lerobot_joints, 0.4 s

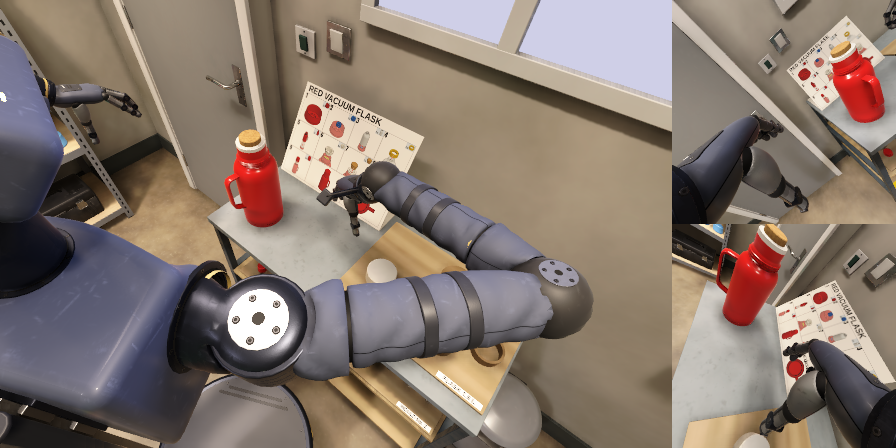R joints 99 73 -109 123 71 -44 24, 475 -245 196, 0 0 -100, 84 55 0, 96, tips 15 -12 123, 24 105 124, 6 105 126, -10 40 66, -21 39 59. L joints 22 60 3 106 83 -73 -18, 529 361 291, 21 -15 -97, -79 55 -26, 96, tips 15 12 123, 21 -106 124, 4 -106 125, -13 -107 122, -28 -104 102. Torso joints 789. Camera -62 -322 817, 62 12 -78, 23 -97 3
{"right_j1.pos": 98.8, "right_j2.pos": 72.9, "right_j3.pos": -109.4, "right_j4.pos": 123.0, "right_j5.pos": 71.4, "right_j6.pos": -44.5, "right_j7.pos": 24.2, "right_grip.pos": 100, "right_thumb_x.pos": 14.9, "right_thumb_y.pos": -11.8, "right_thumb_z.pos": 123.1, "right_index_x.pos": 24.1, "right_index_y.pos": 104.8, "right_index_z.pos": 124.4, "right_middle_x.pos": 6.1, "right_middle_y.pos": 105.3, "right_middle_z.pos": 125.5, "right_ring_x.pos": -9.9, "right_ring_y.pos": 40.3, "right_ring_z.pos": 66.0, "right_little_x.pos": -21.5, "right_little_y.pos": 39.4, "right_little_z.pos": 59.3, "left_j1.pos": 22.4, "left_j2.pos": 59.6, "left_j3.pos": 3.0, "left_j4.pos": 106.3, "left_j5.pos": 83.3, "left_j6.pos": -72.9, "left_j7.pos": -17.6, "left_grip.pos": 100, "left_thumb_x.pos": 15.1, "left_thumb_y.pos": 12.0, "left_thumb_z.pos": 123.1, "left_index_x.pos": 21.1, "left_index_y.pos": -105.7, "left_index_z.pos": 124.2, "left_middle_x.pos": 4.0, "left_middle_y.pos": -106.2, "left_middle_z.pos": 125.3, "left_ring_x.pos": -12.5, "left_ring_y.pos": -106.9, "left_ring_z.pos": 121.5, "left_little_x.pos": -28.1, "left_little_y.pos": -104.4, "left_little_z.pos": 102.2, "t1.pos": 788.7}

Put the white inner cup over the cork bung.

{"right_j1.pos": 90.0, "right_j2.pos": 82.7, "right_j3.pos": -113.3, "right_j4.pos": 121.1, "right_j5.pos": 63.9, "right_j6.pos": -34.5, "right_j7.pos": 21.3, "right_grip.pos": 100, "right_thumb_x.pos": 14.9, "right_thumb_y.pos": -12.0, "right_thumb_z.pos": 123.4, "right_index_x.pos": 24.0, "right_index_y.pos": 104.4, "right_index_z.pos": 124.5, "right_middle_x.pos": 6.0, "right_middle_y.pos": 105.2, "right_middle_z.pos": 125.4, "right_ring_x.pos": -9.9, "right_ring_y.pos": 40.3, "right_ring_z.pos": 66.1, "right_little_x.pos": -21.3, "right_little_y.pos": 39.5, "right_little_z.pos": 59.3, "left_j1.pos": 22.3, "left_j2.pos": 59.6, "left_j3.pos": 3.0, "left_j4.pos": 106.2, "left_j5.pos": 83.2, "left_j6.pos": -72.8, "left_j7.pos": -17.7, "left_grip.pos": 100, "left_thumb_x.pos": 15.1, "left_thumb_y.pos": 12.0, "left_thumb_z.pos": 123.1, "left_index_x.pos": 21.1, "left_index_y.pos": -105.7, "left_index_z.pos": 124.2, "left_middle_x.pos": 4.0, "left_middle_y.pos": -106.2, "left_middle_z.pos": 125.3, "left_ring_x.pos": -12.5, "left_ring_y.pos": -106.9, "left_ring_z.pos": 121.5, "left_little_x.pos": -28.1, "left_little_y.pos": -104.4, "left_little_z.pos": 102.2, "t1.pos": 789.3}
